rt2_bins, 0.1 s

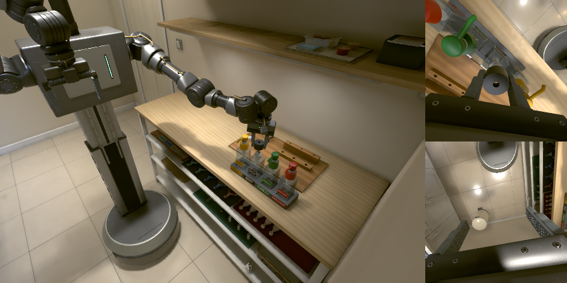R 373 -104 510, 0 0 -100, 0 100 0, 110. L 670 448 216, 0 0 -100, -87 -49 0, 42. Base. Camera 1110 -192 819, -60 51 -61, 66 75 -2

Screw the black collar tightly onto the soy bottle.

0 128 128 128 128 128 128 0 128 128 124 129 128 129 180 128 128 128
